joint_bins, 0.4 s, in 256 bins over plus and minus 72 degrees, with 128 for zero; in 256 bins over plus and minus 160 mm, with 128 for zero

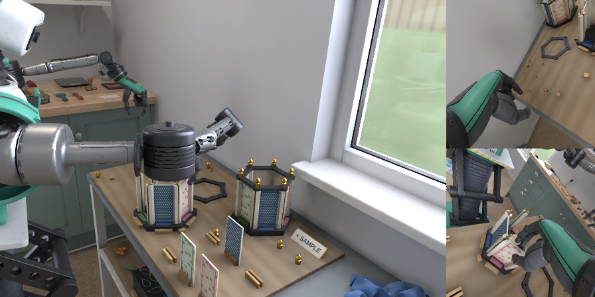R joints 98 24 -98 70 135 -86 -95, 477 -30 160, -8 5 -100, -71 69 10, 23, tips 15 28 124, 24 66 125, 6 66 125, -10 40 66, -22 39 59. L joints 133 94 -117 103 102 -64 -21, 471 423 237, -1 0 -100, -88 48 1, 20, tips 15 -22 124, 15 -72 125, 6 -43 74, -9 -40 66, -22 -39 59. Torso joints 233. Base. Camera 119 -873 637, 46 80 -38, 87 -48 4

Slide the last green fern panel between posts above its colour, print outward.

136 136 128 135 130 113 118 62 128 128 128 128 128 128 128 128 128 128 128 128 128 128 128 128 128 128 128 128 128 128 52 128 128 128 128 128 128 128 128 128 128 128 128 128 128 128 127 128 128 128
